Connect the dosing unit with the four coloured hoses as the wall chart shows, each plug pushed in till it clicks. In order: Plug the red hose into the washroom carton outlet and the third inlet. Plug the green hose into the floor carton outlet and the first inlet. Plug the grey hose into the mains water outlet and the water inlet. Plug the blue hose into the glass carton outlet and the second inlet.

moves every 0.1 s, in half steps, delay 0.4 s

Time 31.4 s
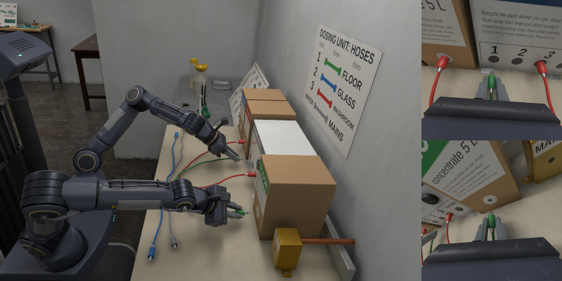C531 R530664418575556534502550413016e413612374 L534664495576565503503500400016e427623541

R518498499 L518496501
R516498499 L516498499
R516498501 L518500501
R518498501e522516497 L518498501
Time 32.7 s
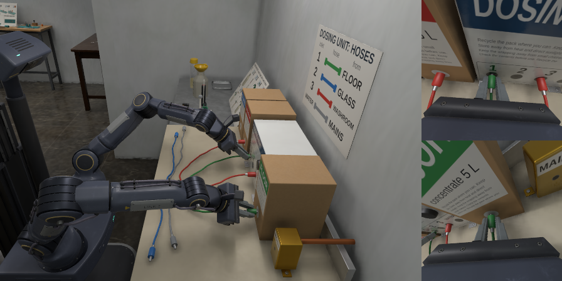C531 R538661417575557533500550413016e421616374 L543662495574567502503500400016e434628537

R518498501460498494500 L526498503484502495500
R516498501460498494500 L528498503468500495500
R516498503460500494500 L524498503460498494500
R516498503460500494500 L524498503458498494500
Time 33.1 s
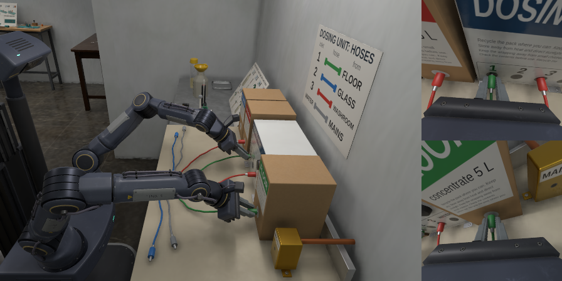C531 R539661417576562520500530405016e422613383 L543662495574567502503500400016e435629537

R516498503460498496500 L524498503458500494500
R516498503462498496500 L524498503458498494500
R516498501476498495500 L524498503472498493500
hold
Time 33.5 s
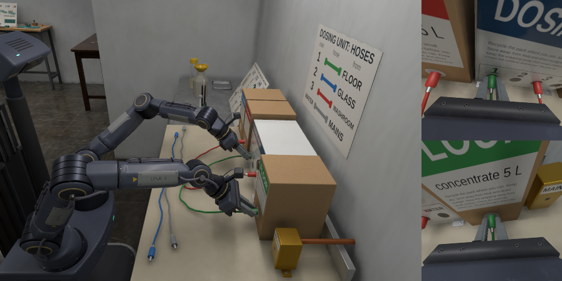C531 R540661417576565502500502400016e423611392 L544662495574566489503480402016e434632543

R516498501
hold
R516498501498498494500
R518498501488498495500
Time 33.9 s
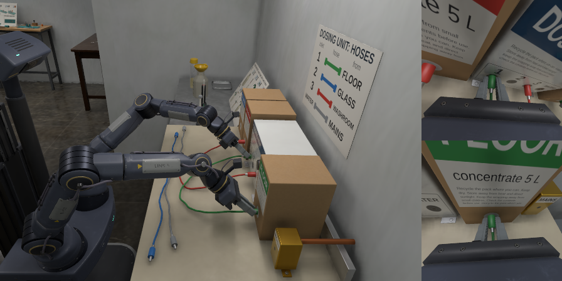C531 R540661417576564488501481402016e423611397 L544662495574562474503458409016e433634548

R520498503474498495500
R520498503468498495500
R520498503466498494500
R520498503466498494500
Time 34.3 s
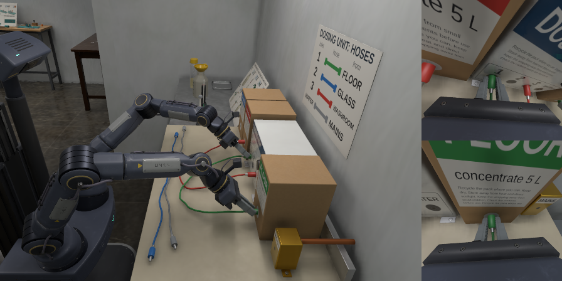C531 R540661417576563487501478402016e424611398 L544662495574562474503458409016e433634548

R522498503468498493500
R522498503478498495500
hold
R520498501
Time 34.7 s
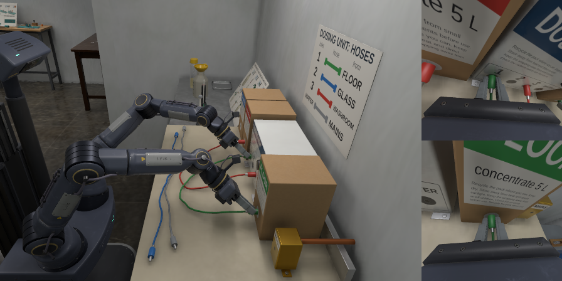C531 R540661417576558472500456410016e425611404 L544662495574562474503458409016e433634548

hold
R518498501 L522498501
R512498501 L514498501e504508504
R504500500 L506498502
